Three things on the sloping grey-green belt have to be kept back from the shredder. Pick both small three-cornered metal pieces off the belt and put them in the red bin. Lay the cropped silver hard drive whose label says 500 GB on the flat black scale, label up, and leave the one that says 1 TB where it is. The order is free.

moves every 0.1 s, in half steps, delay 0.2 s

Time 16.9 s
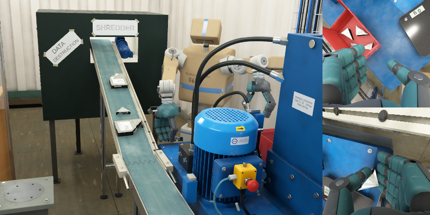C517 R516676688509598481455521587014t500474680i543513683m514513683r486514683l457514683e513635780 L630636683500593463412518544053t500541680i543462684m514462684r486462684l457462684e699582753

hold
hold
R499494494498502501500
R501490483
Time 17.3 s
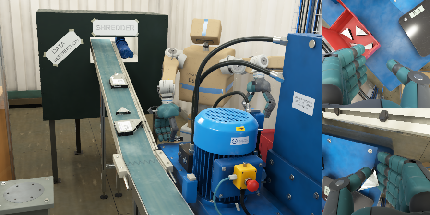C517 R516676687509598481455521587014t500474680i543513683m514513683r486514683l457514683e513635780 L630636683500593463412517544053t500541680i543462684m514462684r486462684l457462684e699582753

R500488474498500501500
R500490474497500502500
R498494482
R499500491499500498500
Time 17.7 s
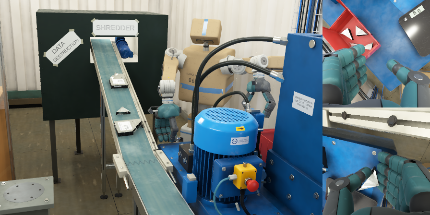C517 R516675684508598481456521587014t500474680i543513683m514513683r486514683l457514683e513629777 L630636683500593463412517544053t500541680i543462684m514462684r486462684l457462684e699582753

R498504497501500497500
R498504504503500498500
hold
hold
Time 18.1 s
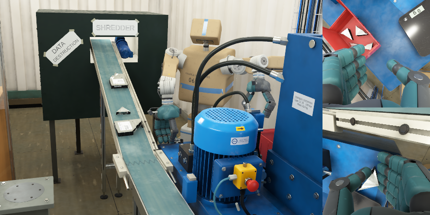C517 R515676680508598481456521587014t500474680i543513683m514513683r486514683l457514683e513624775 L630636683500593463412517544053t500541680i543462684m514462684r486462684l457462684e699582753

hold
hold
hold
hold
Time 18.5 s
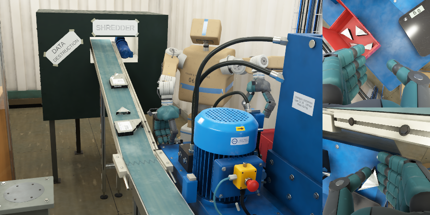C517 R515676680508598482456520588014t500474680i543513683m514513683r486514683l457514683e513622775 L630636683500593464412517544053t500541680i543462684m514462684r486462684l457462684e699582753

R500498504
hold
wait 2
R500498507
R500502507
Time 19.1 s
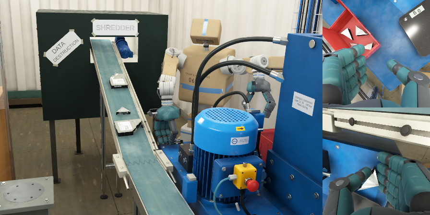C517 R515677679508598482456520588014t500474680i543513683m514513683r486514683l457514683e513622774 L630636683500593464412517544053t500541680i543462684m514462684r486462684l457462684e699582753

R500506507
R500508507
R500508507
R500506507497500499500
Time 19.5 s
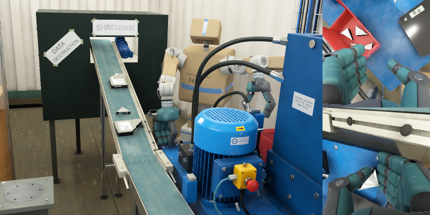C517 R515678680508598482456520588014t500474680i543513683m514513683r486514683l457514683e513622775 L630636683500593464412517544053t500541680i543462684m514462684r486462684l457462684e699582753

R500506507
R501508506
R500496507 L504496507
hold
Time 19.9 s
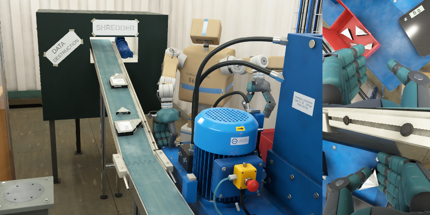C517 R515680680508598481456521587014t500474680i543513683m514513683r486513683l457513683e513625775 L630636683500593464412517544053t500541680i543462684m514462684r486462684l457462684e699582753

hold
hold
hold
hold
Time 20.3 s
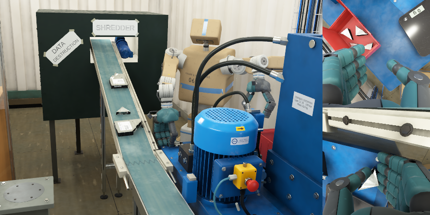C517 R515680680508598481456521587014t500474680i543513683m514513683r486513683l457513683e513625775 L630636683500593464412517544053t500541680i543462684m514462684r486462684l457462684e699582753

R501496506t500506498i500497499m500497499r500497499l500497499 L498498504500494504500
R501494506t500501500i500499500m500499500r500499500l500499500 L490500504501488509500
Rt500499500i500501500m500501500r500501500l500501500 L481504500501482516500
Rt500499500i500502500m500502500r500502500l500502500 L475506497501476521500
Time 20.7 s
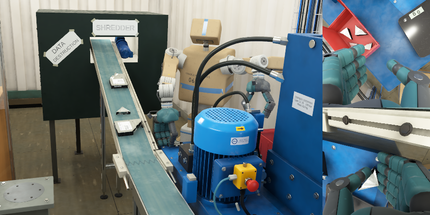C517 R515680680508598481456521587014t500474680i543513683m514513683r486513683l457513683e513625775 L630636683499593464411516543053t500541680i543462684m514462684r486462684l457462684e699584752

Rt500498500i500502500m500502500r500502500l500502500 L469506496504472521500
R500494504t500498500i500503500m500503500r500503500l500503500 L464506495505470523500
Rt500493500i500509500m500509500r500509500l500507500 L458508493505470523500
R500492507500498500500t500486500i500517500m500513500r500517500l500517499 L458508493504470521500
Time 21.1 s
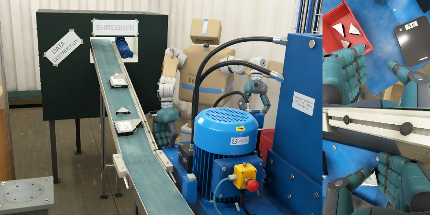C517 R515680680508598481456521587019t500471680i543516684m514516684r486516684l457516684e513625775 L623639681491593466403500524053t500541680i543462684m514462684r486462684l457462684e697596748

R501486509501492502500t500486500i500518500m500514500r500518500 L455508493506470520500
R503474508499486503500t500491500m500513500l500513500 L452508492506470520500
R507462507497478507500t500497500 L451508493507470519500
R508454509496472509500t500502500 L448508492507470519500
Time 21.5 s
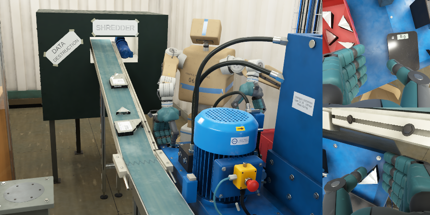C517 R515679680508598481454520586040t500462681i543528684m514528684r486528684l457528684e513624775 L614641679485593467401485503053t500541680i543462684m514462684r486462684l457462684e689612741

R505450508497468511500 L445508492508470521500
R500450507499466513500 L445508492510470520500
R495452508497466514500 L443508491509470518500
R490456506498468515500 L440508491511470517500
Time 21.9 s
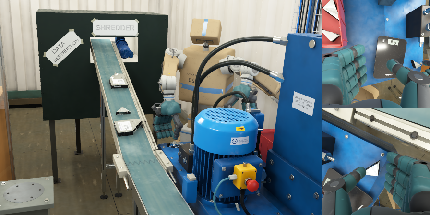C517 R516668680505598481433518572049t500460681i543535684m514535684r486535684l457535684e514623775 L601644676477592469408469476053t500541680i543462684m514462684r486462684l457462684e676626735

R483460506498468515500 L438508492513470518500
R475458506497468518500 L436510493513470518500
R470460509498470520500 L434510492513470518500
R468462509498472520500 L432510493515472516500
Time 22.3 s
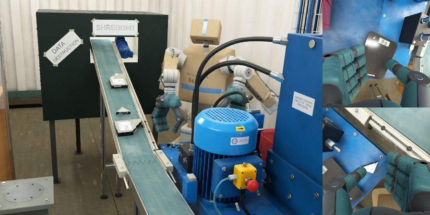C517 R514660680500598479418511555049t500461681i543535684m514535684r486535684l457535684e514620774 L589646674472592472419461455053t500541680i543462684m514462684r486462684l457462684e661636731

R465462508499472522500 L432512493518472514500
R463464509500472523500 L429514495520472513500
R463464512502472522500 L424514496521472511500
R461466513502472522500 L423516498521472508500
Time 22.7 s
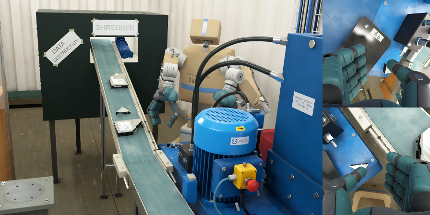C517 R506651681488597477405496532048t500461681i543535684m514535684r486535684l457535684e513619774 L572650672466591478439461431053t500541680i543462684m514462684r486462684l457462684e644642729

R456466513503472524500 L423516501523474507500
R457466515504474526500 L424518503524474504500
R456466516504476526500 L423520506524474501500
R455468519506476525500 L421522510525474498500
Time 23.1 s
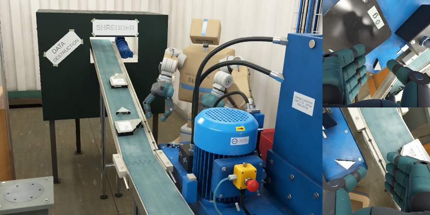C517 R498645683478594475403481513048t500461681i543535684m514535684r486535684l457535684e511620774 L557654671464592487456470415053t500541680i543462684m514462684r486462684l457462684e625644728

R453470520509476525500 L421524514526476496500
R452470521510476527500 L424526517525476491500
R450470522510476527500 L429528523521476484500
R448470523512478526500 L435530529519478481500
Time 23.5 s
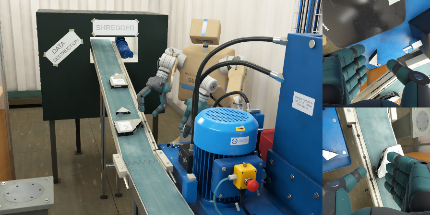C517 R486638686464590474409461490048t500461681i543535684m514535684r486535684l457535684e510621775 L538661673468595501475493403053t500541680i543462684m514462684r486462684l457462684e607640729

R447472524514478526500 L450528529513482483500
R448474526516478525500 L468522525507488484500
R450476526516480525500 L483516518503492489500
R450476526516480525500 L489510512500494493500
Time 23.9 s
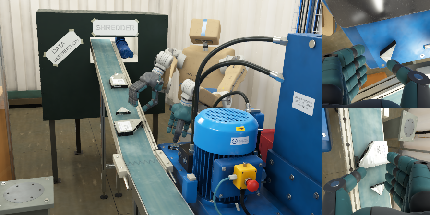C517 R474632691452584475422446470048t500461681i543535684m514535684r486535684l457535684e507623776 L525669678480597510490509401053t500541680i543462684m514462684r486462684l457462684e590633731

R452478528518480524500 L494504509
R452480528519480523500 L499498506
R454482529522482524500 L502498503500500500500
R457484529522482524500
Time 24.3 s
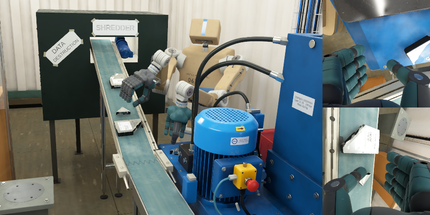C517 R463628697441578476439439450048t500461681i543535684m514535684r486535684l457535684e504626777 L523671680485598511494510401053t500541680i543462684m514462684r486462684l457462684e585632733

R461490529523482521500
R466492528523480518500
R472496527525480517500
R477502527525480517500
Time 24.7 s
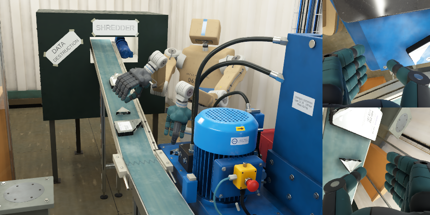C517 R454625702433571480458440432048t500461681i543535684m514535684r486535684l457535684e502630779 L523671680485598511494510401053t500541680i543462684m514462684r486462684l457462684e585632733

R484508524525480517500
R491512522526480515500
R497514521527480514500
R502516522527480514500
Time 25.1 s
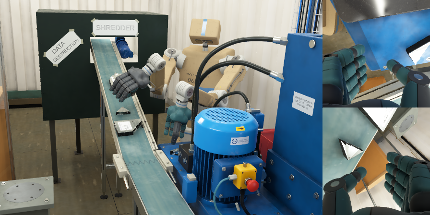C517 R449627708428566481477451416048t500461681i543535684m514535684r486535684l457535684e501635782 L523671680485598511494510401053t500541680i543462684m514462684r486462684l457462684e585632733

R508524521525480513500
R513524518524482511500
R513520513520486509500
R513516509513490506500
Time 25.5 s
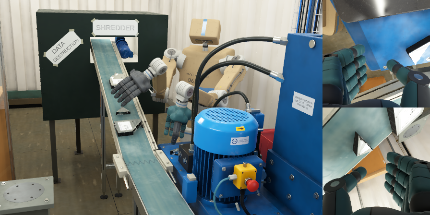C517 R449631711425563482494466406048t500461681i543535684m514535684r486535684l457535684e505642785 L523671680485598511494510401053t500541680i543462684m514462684r486462684l457462684e585632733

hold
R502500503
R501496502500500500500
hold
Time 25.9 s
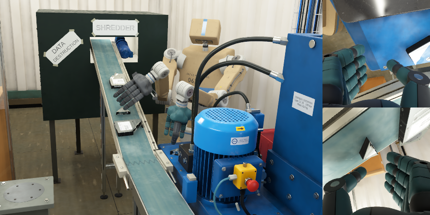C517 R451635713423562482503476403048t500461681i543535684m514535684r486535684l457535684e509647787 L523671680485598511494510401053t500541680i543462684m514462684r486462684l457462684e585632733

L502494503t500503500i500498500m500498500r500498500l500498500
L500484500500502500500t500508500i500492500m500492500r500492500l500492500
L499474494499506498500
L498468485498510497500t500507500
L501462476495512496500
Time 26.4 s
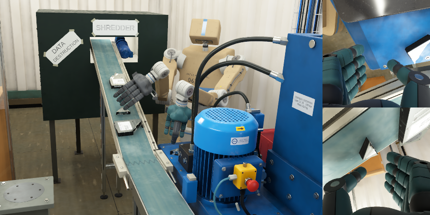C517 R452635713423562483503476403048t500461681i543535684m514535684r486535684l457535684e509646787 L523670680485598511493510401059t500543680i543459684m514459684r486459684l457459684e585631733

L509452461490516495500
L517446452487522494500
L519446451485524495500
L519452455485522495500
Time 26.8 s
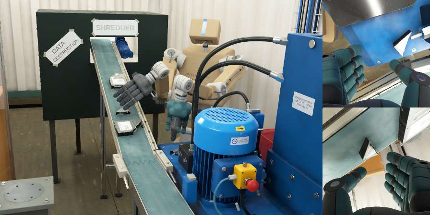C517 R451635713423562483503476403048t500461681i543535684m514535684r486535684l457535684e509646787 L523661672490599508482506402068t500548680i543455684m514455684r486455684l457455684e582620730

L516462466488516496500
L512472478491510496500
L509484492
hold
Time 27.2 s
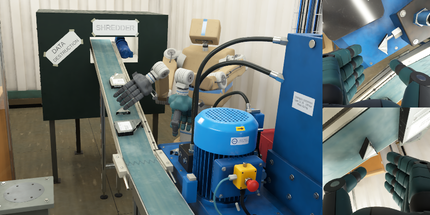C517 R451635713423562483503476403048t500461681i543535684m514535684r486535684l457535684e509646787 L527653662494600501468499405068t500548680i543455684m514455684r486455684l457455684e580605727

L504498510498500501500
hold
hold
hold
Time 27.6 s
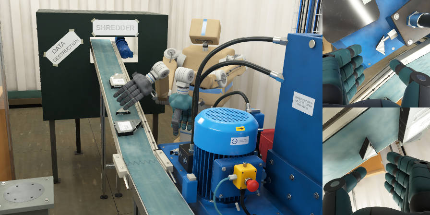C517 R451635713423562483503476403048t500461681i543535684m514535684r486535684l457535684e509646787 L527652660494600499467497406068t500548680i543455684m514455684r486455684l457455684e580603727

R500494504 L504502510
Re490502492 L503512508e493502500
Re486508485 L504522507e493520497
Re484512482 L504530507e494530494
Re486512481 L504528507e496532493
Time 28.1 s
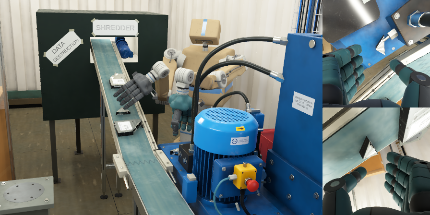C517 R452634713423562482503476403048t500461681i543535684m514535684r486535684l457535684e509647787 L527653660494600499467497406068t500548680i543455684m514455684r486455684l457455684e580605727

Re484514479 L503530508e496538493
Re483514480 L503530508e493536493
Re484512482 L501528506e494530494
R501496502e488510484 L503520505e494522494
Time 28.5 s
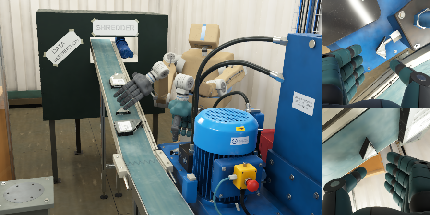C517 R452635713423562482503476403048t500461681i543535684m514535684r486535684l457535684e507651783 L527661660494600499467497406068t500548680i543455684m514455684r486455684l457455684e580617725

R501498502e491508489 L504514507e495512496
R499498503e492504495 Le494498499
hold
hold
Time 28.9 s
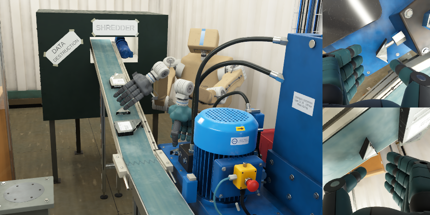C517 R452635713423562482503476403048t500461681i543535684m514535684r486535684l457535684e505654780 L527667660494600499467497406068t500548680i543455684m514455684r486455684l457455684e581626724

hold
hold
L498502501
L496506498
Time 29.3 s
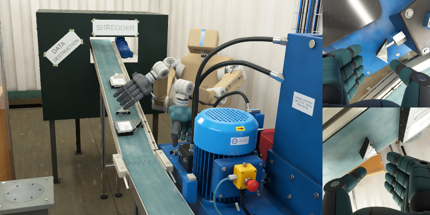C517 R451635713423562482503476403048t500461681i543535684m514535684r486535684l457535684e504654780 L527667660494600499467497406068t500548680i543455684m514455684r486455684l457455684e581626724

L496510498
L497510499498500501500
L498510501
L499510503
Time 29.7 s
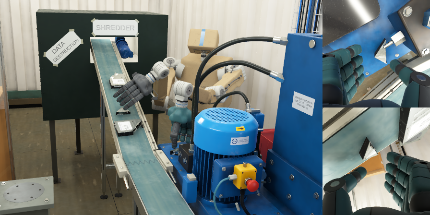C517 R451635713423562483503476403048t500461681i543535684m514535684r486535684l457535684e504654780 L526668659494600499467497406068t500548680i543455684m514455684r486455684l457455684e579623724

L499508503
L499506503
hold
hold
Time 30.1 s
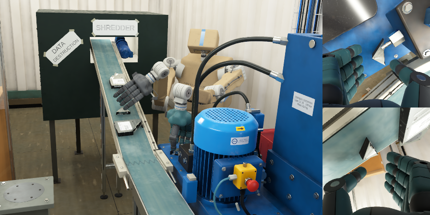C517 R451635713423562483503476403048t500461681i543535684m514535684r486535684l457535684e504654780 L525671658494600499467497406068t500548680i543455684m514455684r486455684l457455684e579623724

hold
L505498508t500498500i500501500m500501500r500501500l500501500
L508504509t500496500i500502500m500502500r500502500l500502500
L509506511t500498500i500501500m500501500r500501500l500501500
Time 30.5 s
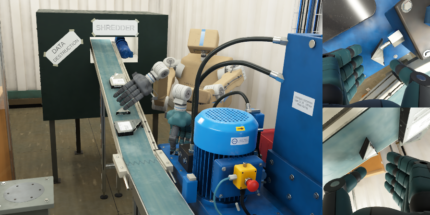C517 R451635713423562483503476403048t500461681i543535684m514535684r486535684l457535684e504654780 L525672657494600499467497406068t500548680i543455684m514455684r486455684l457455684e578622724

L506508510t500499500
L503508508t500501500
L503508508
L505508508
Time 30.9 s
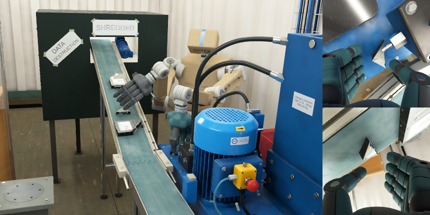C517 R451635713423562483503476403048t500461681i543535684m514535684r486535684l457535684e504654780 L526674658494600499467497406065t500547680i543456684m514456684r486456684l457456684e579625724

L505508508
L504506507
L504506507
L504506507
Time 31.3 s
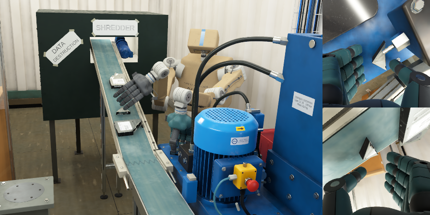C517 R451635713423562483503476403048t500461681i543535684m514535684r486535684l457535684e504654780 L526677658494600499467497406066t500547680i543456684m514456684r486456684l457456684e579627725

L503508508
L504496507
hold
hold
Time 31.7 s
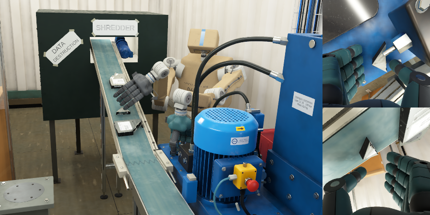C517 R451635713423562483503476403048t500461681i543535684m514535684r486535684l457535684e504654780 L526678658494600499467497406066t500547680i543456684m514456684r486456684l457456684e579627725

hold
hold
hold
L504496507t500498500i500502500m500502500r500502500l500502500
L507496507t500495500i500505500m500505500r500505500l500505500
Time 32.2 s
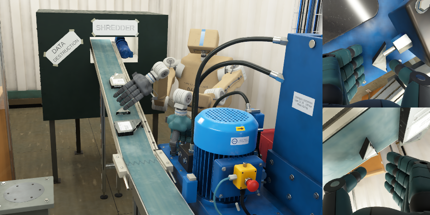C517 R451635713423562483503476403048t500461681i543535684m514535684r486535684l457535684e504654780 L526678658494600499467497406066t500547680i543456684m514456684r486456684l457456684e580627725

L509496506
L509496506t500495500i500505500m500505500r500505500l500505500
Lt500495500i500505500m500505500r500505500l500505500
Lt500495500i500505500m500505500r500505500l500505500
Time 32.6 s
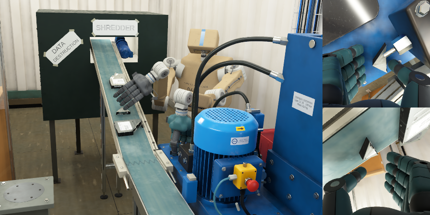C517 R451635713423562483503476403048t500461681i543535684m514535684r486535684l457535684e504654780 L527678658494600499467497406059t500544680i543460684m514460684r486460684l457460684e580628725

Lt500495500i500505500m500505500r500505500l500505500
Lt500495500i500505500m500505500r500505500l500505500
Lt500495500i500505500m500505500r500505500l500505500
Lt500495500i500505500m500505500r500505500l500505500
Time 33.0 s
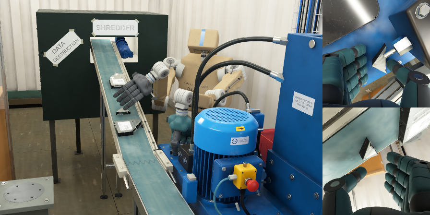C517 R451635713423562483503476403048t500461681i543535684m514535684r486535684l457535684e504654780 L527678658494600499467497406049t500540680i543465684m514465684r486465684l457465684e581629724

Lt500495500i500505500m500505500r500505500l500505500
Lt500495500i500505500m500505500r500505500l500505500
Lt500495500i500505500m500505500r500505500l500505500
Lt500495500i500505500m500505500r500505500l500505500
